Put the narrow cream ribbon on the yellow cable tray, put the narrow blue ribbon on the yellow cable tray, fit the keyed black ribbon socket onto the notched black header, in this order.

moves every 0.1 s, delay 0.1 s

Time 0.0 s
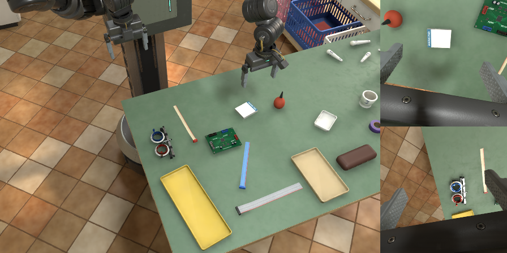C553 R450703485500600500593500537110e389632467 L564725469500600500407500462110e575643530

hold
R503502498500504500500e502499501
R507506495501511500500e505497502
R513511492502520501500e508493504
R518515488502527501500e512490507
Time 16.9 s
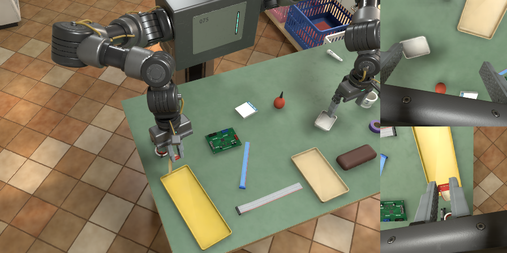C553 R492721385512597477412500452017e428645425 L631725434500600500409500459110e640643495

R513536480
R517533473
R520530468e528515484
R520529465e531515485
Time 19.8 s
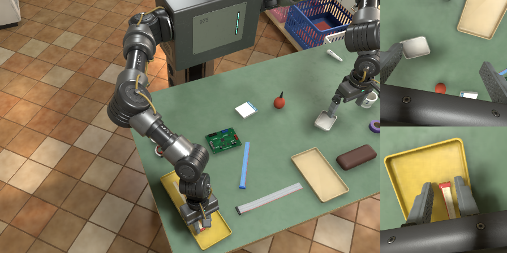C553 R511772352512597477412500453031e460679405 L631725434500600500409500459110e640643495

R500471500
R500481500
R500491500
hold
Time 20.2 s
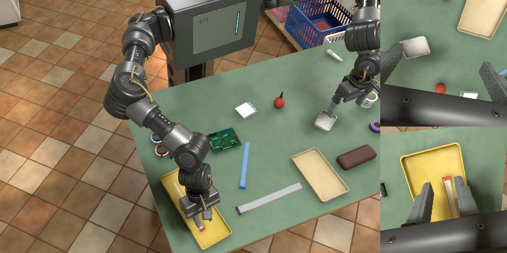C553 R511761352512597477412500452031e458672406 L631725434500600500409500459110e640643495

hold
R503491503500502500500e502491502
R508483509500505500500
R520484522500511500500
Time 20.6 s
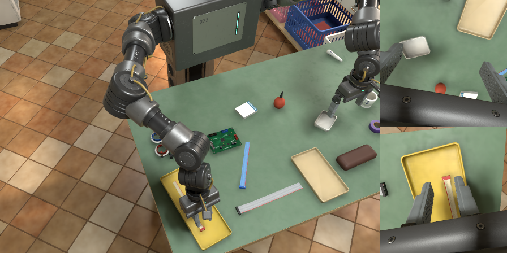C553 R511759353512597477412500453031e459671407 L631725434500600500409500459110e640643495

R530493534500517500500
R535498539500520500500
R535500539500520500504
R535500540501521500500
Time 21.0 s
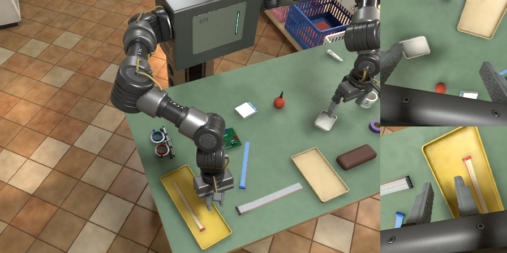C553 R522755364507596475404500473031e465668407 L631725434500600500409500459110e640643495

R535500540501521500517e543497506
R535501540500521500500e548490511
R535504539500520500509e548493513
R528517532500517500500e540508509
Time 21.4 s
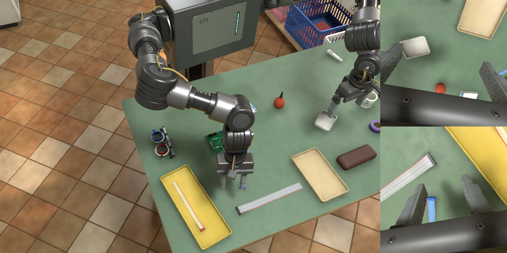C553 R537755381500597474400500503050e482666410 L631725434500600500409500459110e640643495

R520531523501512500500
R510536511501506500500
R503531503500502500500
R499518501
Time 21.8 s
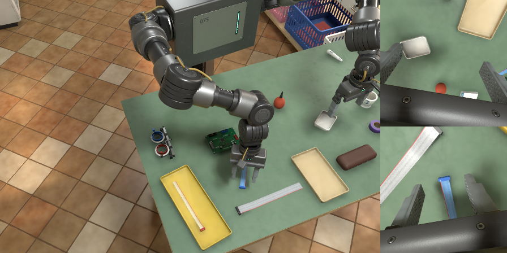C553 R546765391495597475402500521057e495672412 L632725434500600500409500459110e640643495

hold
hold
hold
R501505499500500500491
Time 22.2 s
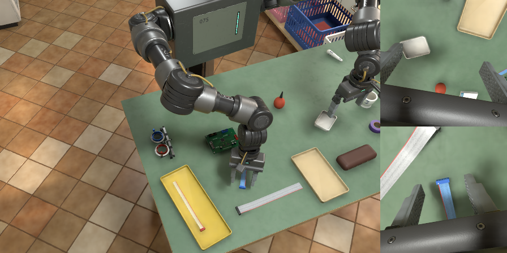C553 R546770391494597475402500522057e496675411 L631725434500600500409500459110e640643495

R502511498500500500483
R502517499
R502518499500501500500
R501515499
